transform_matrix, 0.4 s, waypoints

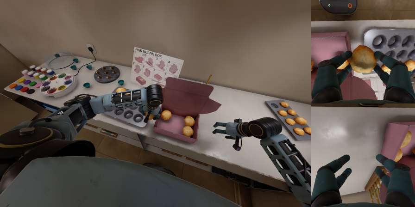R 429 -265 126, 24 17 -96, 0 99 17, 58, tips 18 -37 131, 19 37 131, -19 37 131, -19 -37 131. L 401 145 154, 12 17 -98, 3 98 18, 48, tips 18 32 131, 19 -32 131, -19 -32 131, -19 32 131. Base. Head 18 55. Camera 122 22 692, 54 18 -82, 31 -95 0
right matrix: -0.971 -0.004 0.240 0.429 0.037 0.986 0.165 -0.265 -0.237 0.170 -0.957 0.126; gripper: 0.058; thumb: 0.018 -0.037 0.131; index: 0.019 0.037 0.131; middle: -0.019 0.037 0.131; ring: -0.019 -0.037 0.131
left matrix: -0.992 0.026 0.123 0.401 0.047 0.984 0.171 0.145 -0.117 0.176 -0.977 0.154; gripper: 0.048; thumb: 0.018 0.032 0.131; index: 0.019 -0.032 0.131; middle: -0.019 -0.032 0.131; ring: -0.019 0.032 0.131
base: 0.000 0.000 0.000
head: 0.315 0.959

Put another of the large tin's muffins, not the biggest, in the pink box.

right matrix: -0.971 -0.004 0.240 0.429 0.037 0.985 0.166 -0.266 -0.237 0.170 -0.957 0.125
left matrix: -0.990 0.006 0.140 0.396 0.041 0.968 0.246 0.036 -0.134 0.249 -0.959 0.151; gripper: 0.046; thumb: 0.018 0.031 0.130; index: 0.019 -0.031 0.130; middle: -0.019 -0.031 0.131; ring: -0.019 0.031 0.131
